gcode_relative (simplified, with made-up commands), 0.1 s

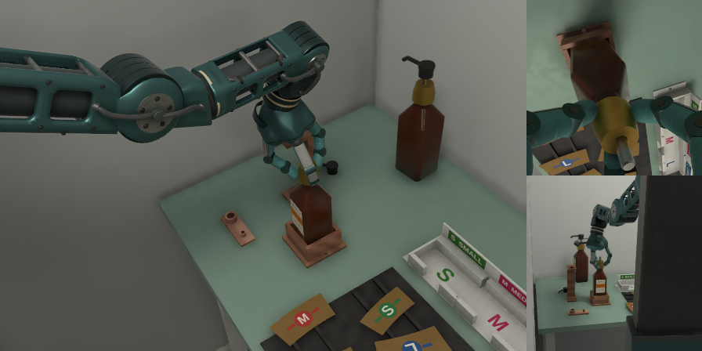R 599 154 197, 22 -16 -96, 80 -54 27, 32, tips 0 -25 152, 22 12 152, -20 12 152. Base. Camera 333 -522 872, 19 71 -68, 93 -36 -11

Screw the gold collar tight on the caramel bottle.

G91 G1 X0.5 Y0.7 Z-0.3 A0.1 B0.2 C-12.8 S17.4
